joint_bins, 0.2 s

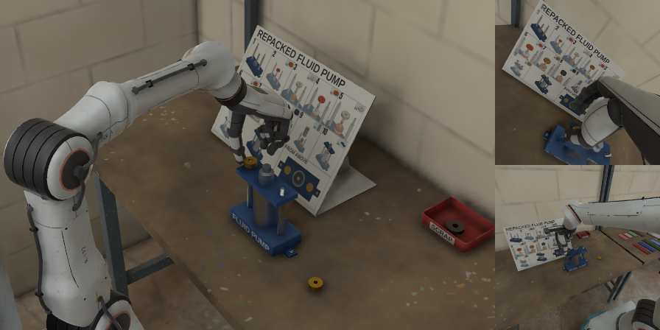R joints -28 -9 112 -32 52 18, 533 219 165, -1 0 -100, 99 10 -1, 49, tips 23 28 178, 34 98 178, 9 99 178, -14 57 94, -31 55 85. Torso joints 369. Base. Camera -153 -884 1104, 41 68 -60, 86 -52 0

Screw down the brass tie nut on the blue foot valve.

135 133 123 134 125 119 73 128 130 127 128 128 128 128 128 128 128 128 128 128 128 128 128 128 128 128
